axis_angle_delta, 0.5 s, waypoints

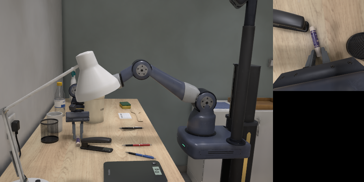R 698 45 897, -4 34 -94, 99 12 0, 21. Camera 583 1259 1365, -13 -97 -19, -99 13 4

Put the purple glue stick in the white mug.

position: 0.1 -0.2 2.3; rotation: -0.59 -0.76 0.28 1.8; gripper: 0.0
